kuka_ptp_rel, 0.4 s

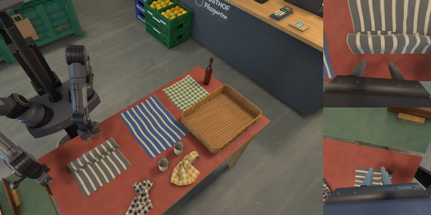R joints 3 33 6 90 -27 61 91, 508 -236 172, 0 0 -100, -97 -25 0, 22. L joints -32 42 -8 114 -26 35 41, 389 52 88, 3 3 -100, -13 -99 -3, 66. Torso joints 537. Base. Camera 1118 1 1216, -47 36 -80, 62 78 -1

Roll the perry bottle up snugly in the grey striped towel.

L: PTP_REL {A1 -3.11, A2 1.04, A3 -0.83, A4 0.76, A5 -7.50, A6 -1.56, A7 -5.02}
